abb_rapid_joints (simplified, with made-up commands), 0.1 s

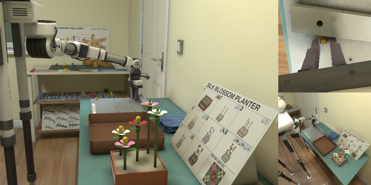R joints -70 84 103 61 89 76 168, 732 416 29, 0 1 -100, 36 -93 -1, 20. Torso joints 682. Base. Camera 434 -1248 466, 19 95 -23, 98 -19 2
MoveAbsJ [-70.3,84.4,103.2,60.9,89.0,75.8,168.0], v10, fine, tool0;
g_MoveTo 20.3;
Set_torso [682.0];
Set_base [0.0,0.0,0.0];

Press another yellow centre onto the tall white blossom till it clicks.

MoveAbsJ [-70.3,84.4,103.2,60.9,89.0,75.8,167.9], v10, fine, tool0;
g_MoveTo 7.3;
Set_base [-0.1,0.0,0.0];
